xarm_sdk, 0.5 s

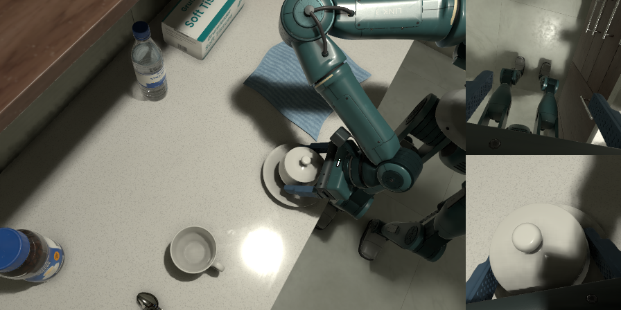R 331 -372 46, 12 -68 -72, -98 -17 0, 88. L 417 -16 253, 0 0 -100, 0 -100 0, 110. Camera 658 -396 737, -37 -14 -92, -53 84 8
right.set_servo_cartesian([331.1, -372.1, 46.1, -179.9, -43.7, -80.1])
right.set_gripper_position(684)
left.set_servo_cartesian([416.6, -16.4, 253.5, -180.0, 0.0, 0.0])
left.set_gripper_position(850)

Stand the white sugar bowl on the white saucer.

right.set_servo_cartesian([330.7, -371.2, 40.1, -179.8, -43.6, -79.9])
right.set_gripper_position(608)
left.set_servo_cartesian([416.3, -16.3, 253.6, -180.0, 0.0, 0.0])
